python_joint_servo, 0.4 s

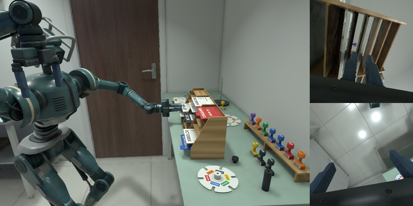R joints -8 136 37 88 -42 109 -154, 356 -323 447, 0 0 -100, 0 100 0, 110. L joints 40 65 -63 95 -38 -48 25, 609 448 119, 95 30 1, -1 0 100, 17. Torso joints 323. Base. Camera 878 -765 594, -33 88 -33, 94 33 -4
right.servo_j([-0.146, 2.379, 0.652, 1.542, -0.729, 1.895, -2.684])
right.gripper.move(0.110)
left.servo_j([0.701, 1.140, -1.101, 1.658, -0.672, -0.844, 0.428])
left.gripper.move(0.017)
torso.move(0.323)
base.move(0.000, 0.000, 0.000)

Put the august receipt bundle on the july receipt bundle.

left.servo_j([0.724, 1.108, -1.094, 1.596, -0.671, -0.803, 0.421])
